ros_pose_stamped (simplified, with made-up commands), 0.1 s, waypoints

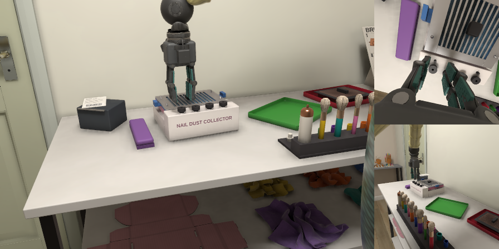R 726 88 135, 1 0 -100, -23 -97 0, 38. Base. Camera -53 512 387, 81 -46 -37, -50 -86 -4
pose: {position: {x: 0.7260, y: 0.0878, z: 0.1354}, orientation: {x: 0.993, y: -0.117, z: 0.003, w: 0.001}}
gripper: {position: 0.0385}
base: {forward: 0.0000, left: 0.0000, turn_left: 0.000}

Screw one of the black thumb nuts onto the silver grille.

pose: {position: {x: 0.7182, y: 0.0948, z: 0.1320}, orientation: {x: 0.994, y: -0.112, z: -0.003, w: -0.006}}
base: {forward: 0.0000, left: 0.0000, turn_left: -0.001}
